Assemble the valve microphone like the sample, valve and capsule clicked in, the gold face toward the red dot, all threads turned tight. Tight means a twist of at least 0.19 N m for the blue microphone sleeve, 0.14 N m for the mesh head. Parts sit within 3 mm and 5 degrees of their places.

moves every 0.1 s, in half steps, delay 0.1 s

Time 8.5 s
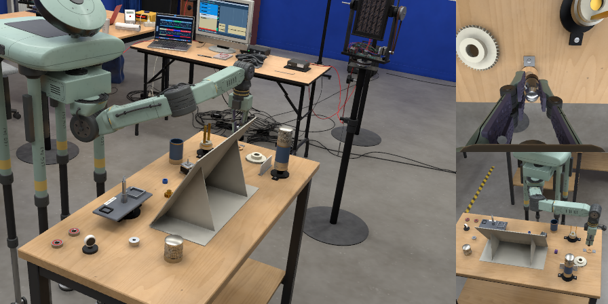C524 R524699748500600500410500543019e470649676

R448426472e476476468
R441426469
R438440467
R434456465
R436484465e483508449
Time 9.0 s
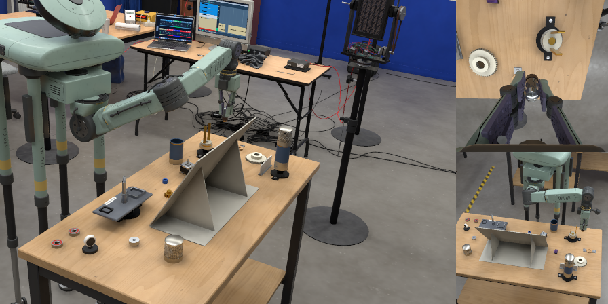C524 R509678740501600500410501543019e462641666

R441506469e493528449
R459516477
R471516485
R486510493
hold
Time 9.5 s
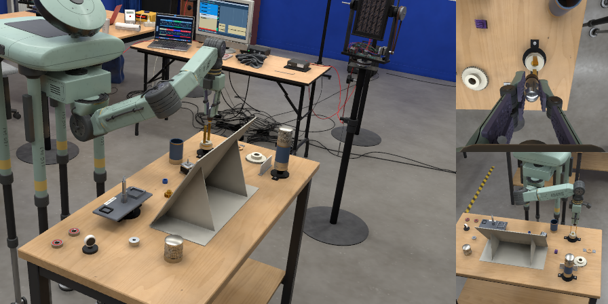C524 R495678733500600500410500543019e458644654

R500500500
hold
hold
hold
R498504501500502500500
R494512502
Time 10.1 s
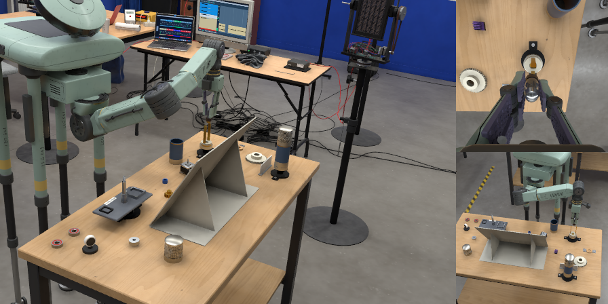C524 R495679732500600500410500543019e458644654

R496538501
R497564499
R500572500
R500568500
R500554500
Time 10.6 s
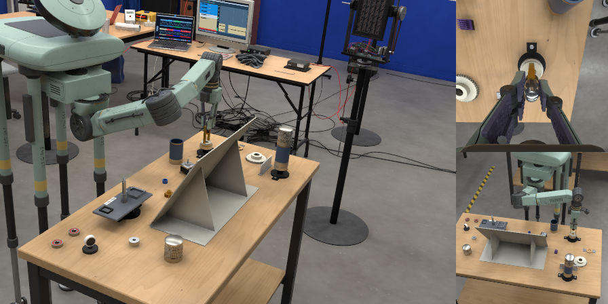C524 R494693732500600499410500543019e460649651

R500538500
R500528500
R500522500
R500524500
R500528500
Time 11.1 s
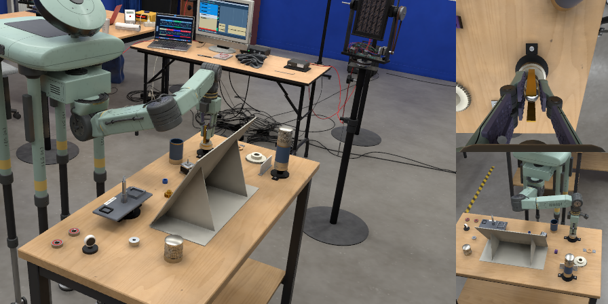C524 R494701733500600500410500544019e461653650

R500530500501500502500
R500526500
R500518500
R500508500
R500500500
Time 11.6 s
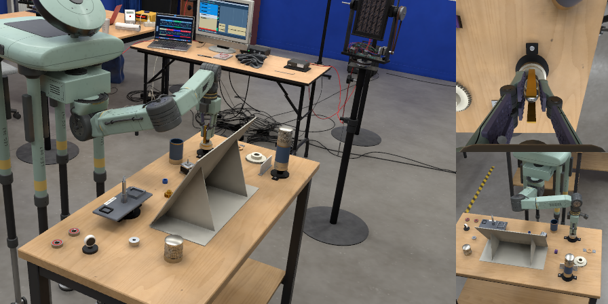C524 R494701733501600500410501544019e460653649

R500492500
hold
hold
R500494500500500500540
R500496500500500500540
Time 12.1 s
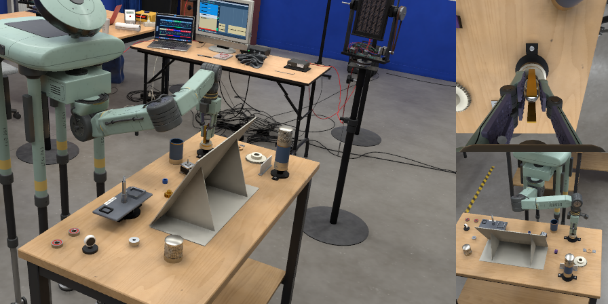C524 R494701733500600500410500544019e460653649

R500496500500500500540
R500496500499500503540
R500476500501500502540
R497452499500500500536
R498430497499498498500
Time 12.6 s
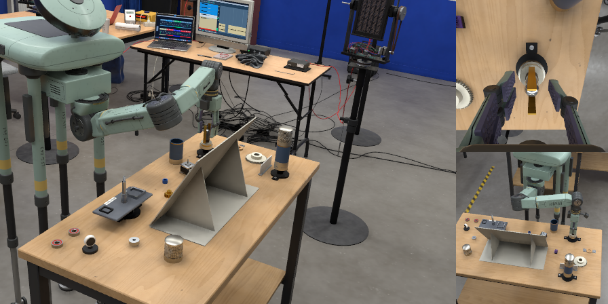C524 R494697733500600501410499544053e460652650

R495424496500494500500
R483440485500480500500
R469462470498464501500
R447486451498438501500e484530453
R431502435500418500500e468536433
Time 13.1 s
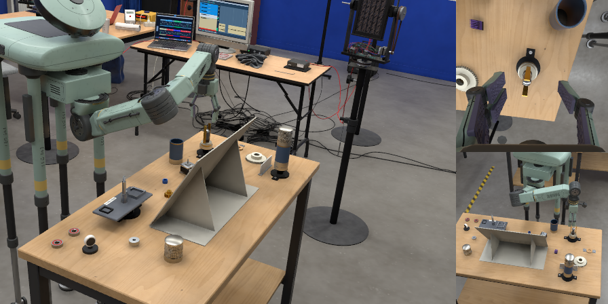C524 R489681728500600500403500523076e457646649

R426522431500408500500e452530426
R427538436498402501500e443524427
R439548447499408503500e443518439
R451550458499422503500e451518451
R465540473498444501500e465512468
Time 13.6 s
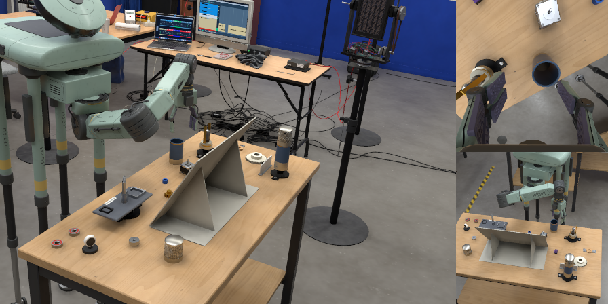C524 R470690711501600501419501442076e444655630

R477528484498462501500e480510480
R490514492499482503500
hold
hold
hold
